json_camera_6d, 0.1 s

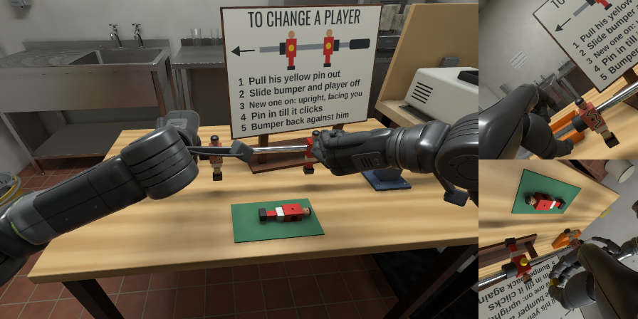R 180 -42 459, -10 -51 86, -81 54 23, 5, tips 15 35 124, 24 57 126, 6 55 125, -10 43 56, -22 42 51. L -99 -29 499, -6 35 94, 8 94 -34, 33, tips 15 -14 125, 15 -80 126, 6 -44 74, -10 -40 66, -22 -39 60. Camera 436, -1 -81 -59
{"right": {"position": [0.180, -0.042, 0.459], "rotation": [0.581, 0.668, 0.465, -0.808, 0.544, 0.229], "gripper": 0.005, "thumb": [0.015, 0.035, 0.124], "index": [0.024, 0.057, 0.126], "middle": [0.006, 0.055, 0.125], "ring": [-0.010, 0.043, 0.056], "little": [-0.022, 0.042, 0.051]}, "left": {"position": [-0.099, -0.029, 0.499], "rotation": [0.995, -0.055, 0.083, 0.081, 0.937, -0.341], "gripper": 0.033, "thumb": [0.015, -0.014, 0.125], "index": [0.015, -0.080, 0.126], "middle": [0.006, -0.044, 0.074], "ring": [-0.010, -0.040, 0.066], "little": [-0.022, -0.039, 0.060]}}

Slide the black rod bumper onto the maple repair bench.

{"right": {"position": [0.202, -0.049, 0.458], "rotation": [0.580, 0.665, 0.470, -0.808, 0.541, 0.231], "gripper": 0.000, "thumb": [0.018, 0.057, 0.116], "index": [0.021, 0.044, 0.121], "middle": [0.005, 0.046, 0.121], "ring": [-0.010, 0.043, 0.056], "little": [-0.022, 0.042, 0.051]}, "left": {"position": [-0.080, -0.030, 0.505], "rotation": [0.995, -0.056, 0.083, 0.080, 0.945, -0.317], "gripper": 0.033, "thumb": [0.015, -0.014, 0.125], "index": [0.015, -0.080, 0.126], "middle": [0.006, -0.043, 0.075], "ring": [-0.010, -0.040, 0.066], "little": [-0.022, -0.039, 0.060]}}
